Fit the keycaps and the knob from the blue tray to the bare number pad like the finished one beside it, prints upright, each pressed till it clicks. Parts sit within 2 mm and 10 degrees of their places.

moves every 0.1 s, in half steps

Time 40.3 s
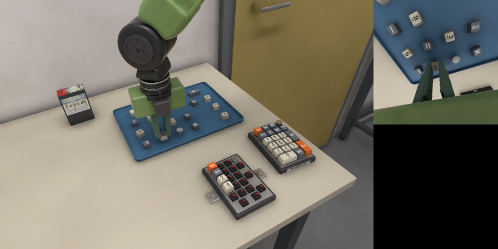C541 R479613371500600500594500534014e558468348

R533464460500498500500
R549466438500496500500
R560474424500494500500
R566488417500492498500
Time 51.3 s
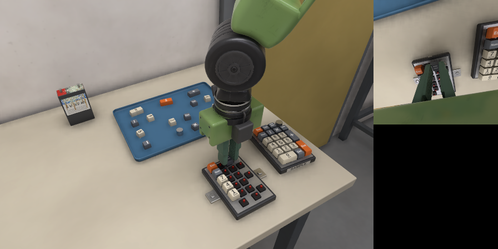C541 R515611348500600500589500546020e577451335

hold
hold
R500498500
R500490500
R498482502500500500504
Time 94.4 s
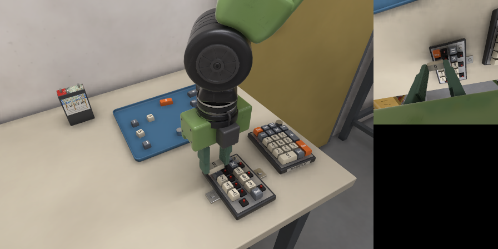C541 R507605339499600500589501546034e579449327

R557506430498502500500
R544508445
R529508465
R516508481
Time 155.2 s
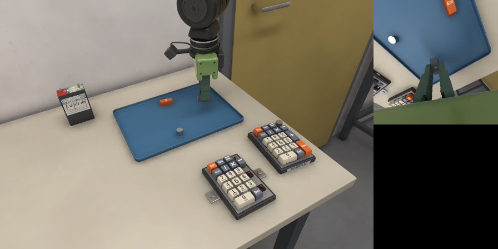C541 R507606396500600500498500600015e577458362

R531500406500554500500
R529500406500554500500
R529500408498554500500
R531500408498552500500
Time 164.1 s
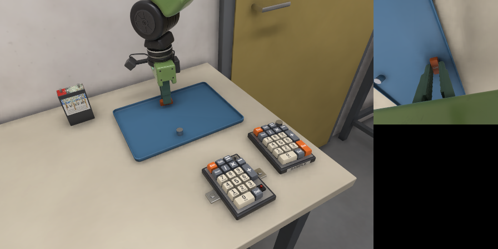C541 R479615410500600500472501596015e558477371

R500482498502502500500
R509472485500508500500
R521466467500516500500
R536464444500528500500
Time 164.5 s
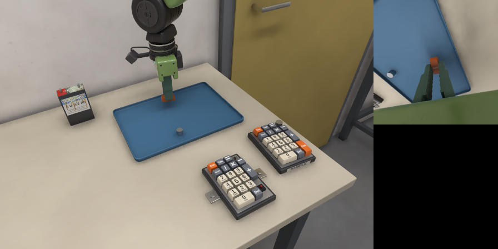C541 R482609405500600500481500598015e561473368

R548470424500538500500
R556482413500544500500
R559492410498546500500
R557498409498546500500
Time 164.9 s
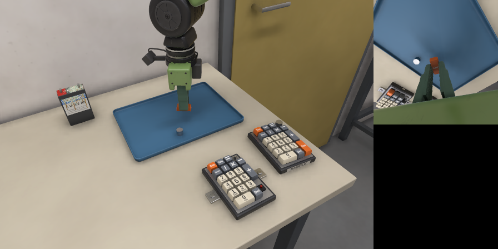C541 R494605387499600500514500599015e569462357

R559500410498546500500
R559500408500546498500
R559500408500546498500
R557500407498546500500
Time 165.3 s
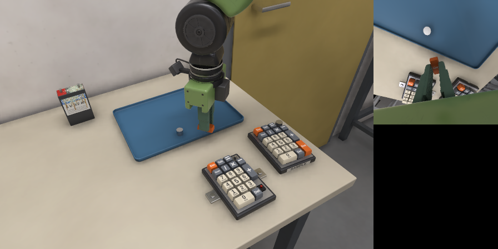C541 R507606366500600501547500588015e576454345

R557500409498546500500
R559500410498546500500
R559500410500546500500
R559500410500546500500
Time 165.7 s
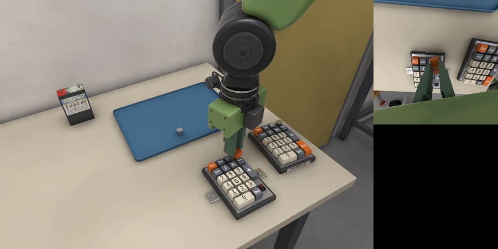C541 R519606347499600501574500567015e583448334

R556502411498544498500
R545506427498536498500
R533508445498526500500
R521508467498516500500
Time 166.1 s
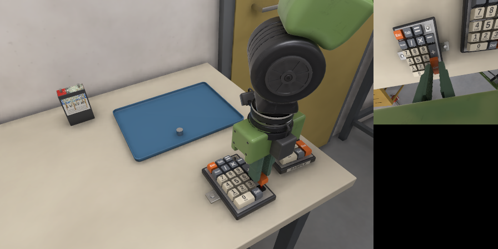C541 R528607332500600500588500547015e587444325

R511506484500510500500
R503504495
hold
hold
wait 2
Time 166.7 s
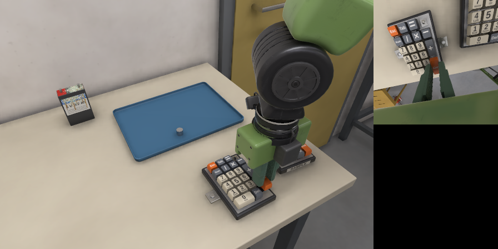C541 R529608331500600500589500545015e587444324

R500508500
R500516498
R500518498
R500514498
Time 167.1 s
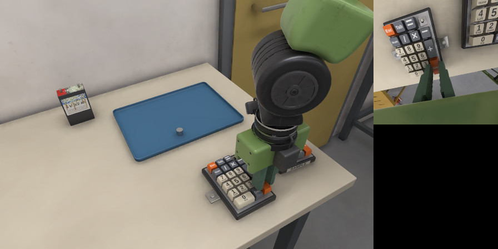C541 R529610331500600500589500545015e584445324

hold
R500502500
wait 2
R500500500
R500500500500500500510
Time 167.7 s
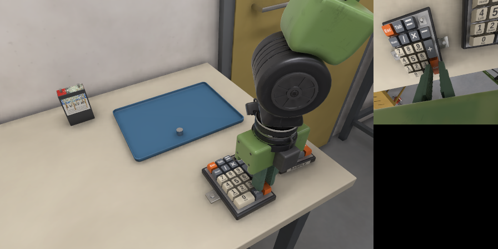C541 R529611331500600500589500545015e584446324

R500500500500500500507
hold
R498502500
hold
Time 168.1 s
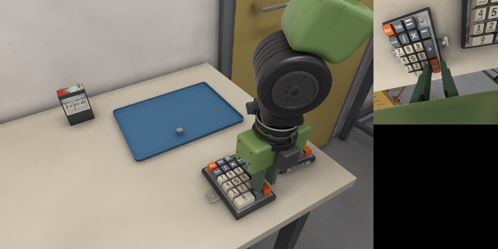C541 R529610331500600500589500545022e584446324

R498496500
R500492500500500500478
R500494500
hold
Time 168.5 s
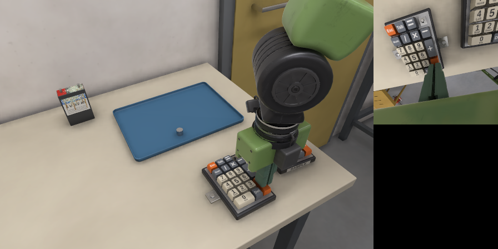C541 R529609331500600500589500545000e585445324

hold
hold
R500506500
R500514500
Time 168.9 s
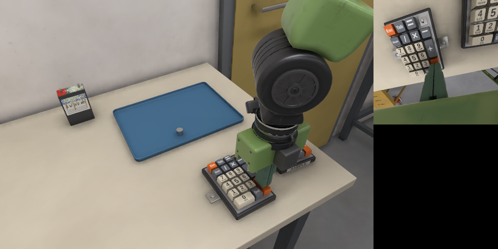C541 R529610331500600500589500545000e585445324

R500518500
R500516500
R500520500
R500526500
hold
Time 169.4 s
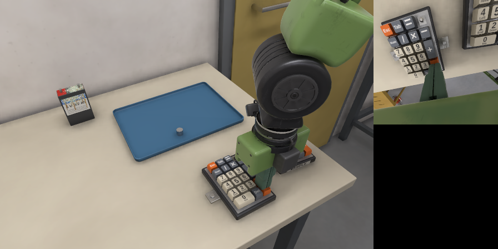C541 R529611331499600500589501545000e583446325

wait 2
R500508500
R498490502500500498520
R489478512
R479474524
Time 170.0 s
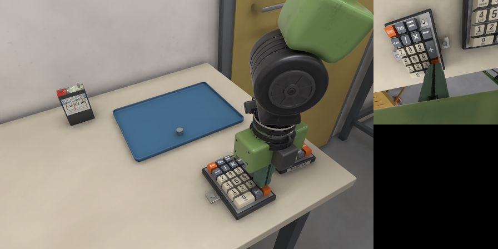C541 R528609332500600500589500545008e585445325

R463486544
R447496559
R440500567
R439500569
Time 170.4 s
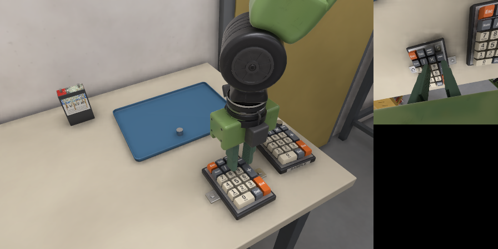C541 R518607343500600500589500545026e581448331

R439502569
R437500571500502502500
R437500571
R437502571
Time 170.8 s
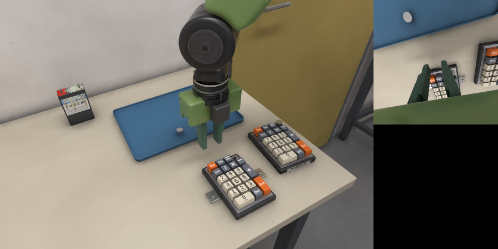C541 R505607359500600499590500544026e575454340

R437504569
R442506568
R452512558
R463518542
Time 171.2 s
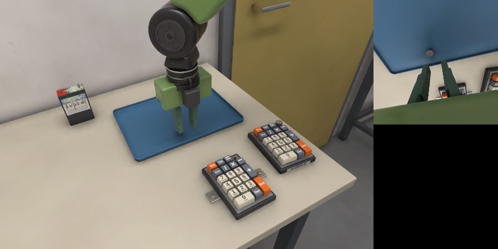C541 R492609373500600499590500544026e567461349

R477516524
R489512512
R495506503
hold
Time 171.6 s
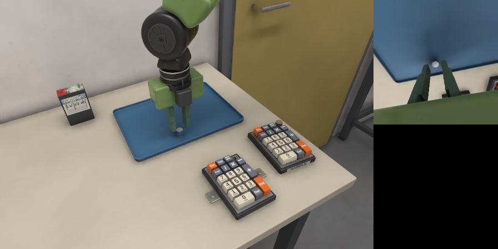C541 R489611376500600500590500544026e564464351

R500500500
hold
hold
hold
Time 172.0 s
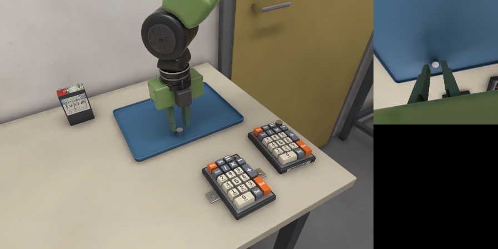C541 R489611377500600500590500544026e564464351

R500514500
R502524500
R500520500
R500506500500502500500
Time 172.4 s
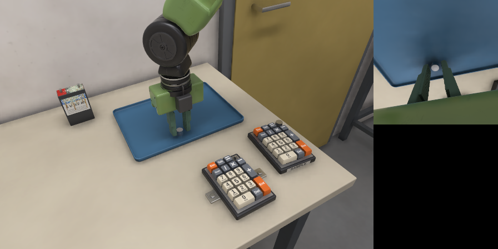C541 R489615377500600500590500544026e563466352

hold
hold
R500500500500500500474
hold
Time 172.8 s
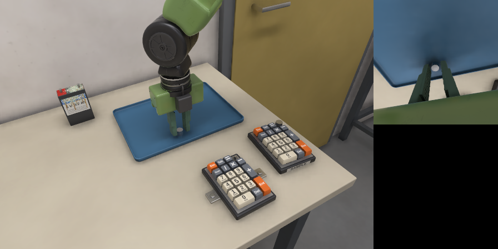C541 R489615377500600500590500543019e562466352

hold
hold
hold
hold
R500498500
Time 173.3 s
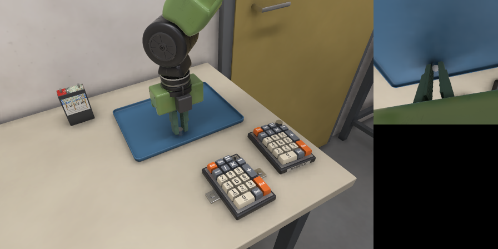C541 R489615377500600500590500543013e562466352

R500490500
R502482498
R512472490
R525466478
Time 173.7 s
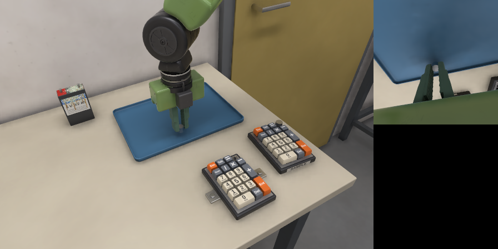C541 R490611376500600500590500543013e565463351

R542466462500498500500
R557470450
R569480442
R571494439
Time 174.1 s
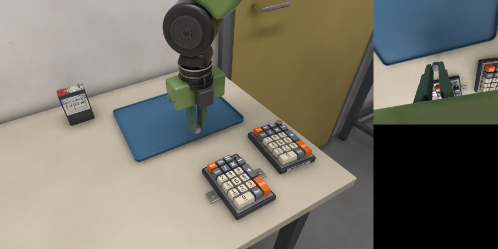C541 R500605367499600500590501544013e574454344

R569502438
R569504442500498498500
R558504453
R542508464
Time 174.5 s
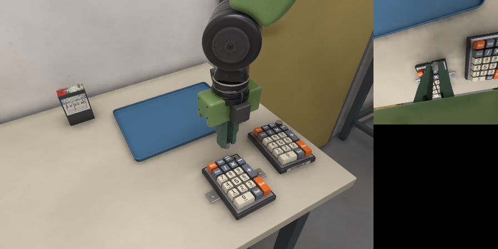C541 R516606353500600501589500545013e581449337

R525510478
R513506488
R505504495
hold
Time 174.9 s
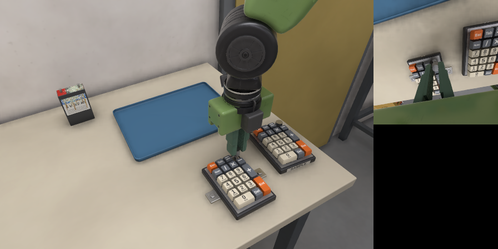C541 R520607350500600500589500545013e582448335

hold
hold
hold
R498504500
R498510500
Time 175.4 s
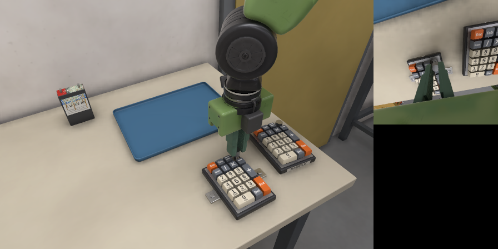C541 R519608350500600500589500545013e582448335

R500512500
R500512500
R500510500
R500510500
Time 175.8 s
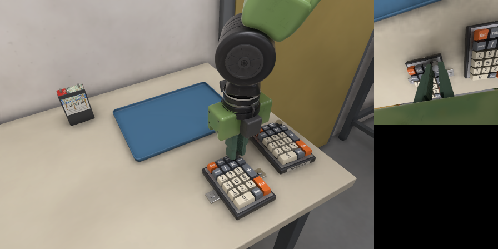C541 R519610350500600500589500545013e580449336

R500506500
hold
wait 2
R500500500500500500510
R500498500500500500508
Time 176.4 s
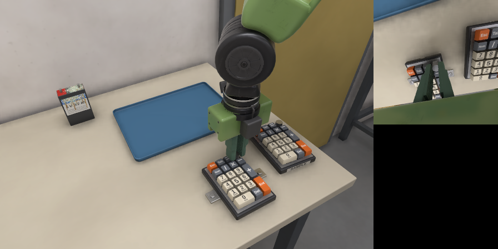C541 R519611350500600500589500545014e580450336

hold
R500502500
R500500500
R500494500
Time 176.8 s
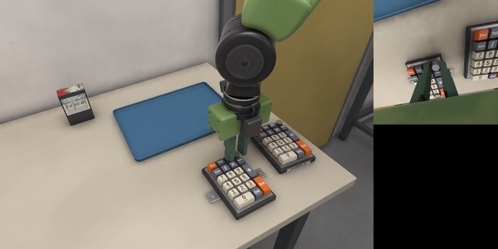C541 R519610350500600500589500545021e580450336

R500488500500500500479
R500490500
R500496500
hold
